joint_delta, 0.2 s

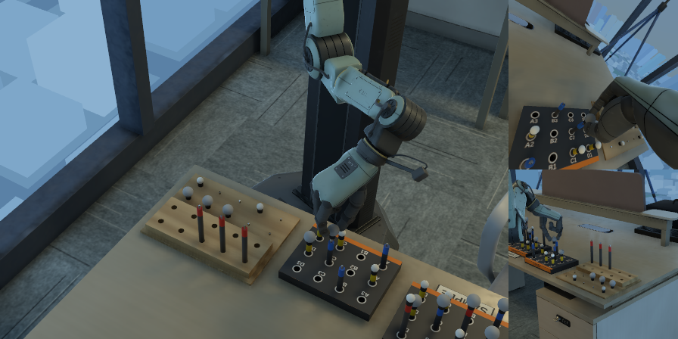R joints -69 17 92 -42 -101 73, 394 439 136, 7 -2 -100, 96 -26 7, 8, tips 19 37 148, 21 74 150, 9 54 75, -14 51 67. Torso joints 696. Camera 1146 1079 1204, -47 -56 -68, -76 64 0

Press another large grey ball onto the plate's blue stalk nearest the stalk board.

R501496502504508503492t501508498i501492498m500499501r500499500
